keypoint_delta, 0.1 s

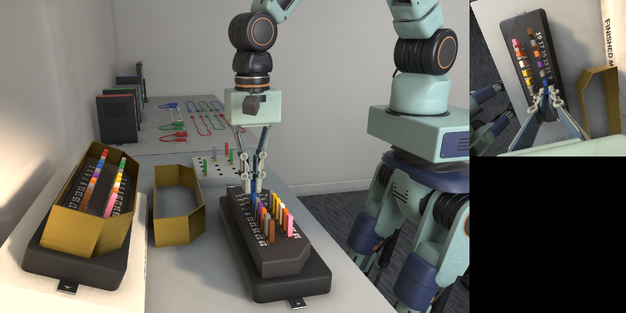R 31 275 675, 0 100 -1, -98 0 -20, 7. Base. Camera 394, 0 31 95, 100 1 0

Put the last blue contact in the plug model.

R500514500493500499507500501 B500500500
